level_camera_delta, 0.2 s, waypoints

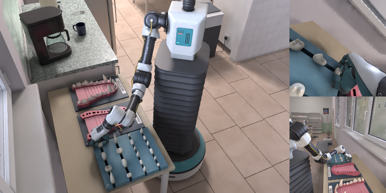R -244 1145 806, -4 100 -2, -92 -4 -38, 11, tips 17 27 107, 18 64 108, 6 44 70, -10 40 62, -21 39 56. Base. Camera 1145, 0 69 72, 100 0 0

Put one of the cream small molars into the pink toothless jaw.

R497475504500496500489t501503499i501496498m500500498r500500497l500500499 B500500500
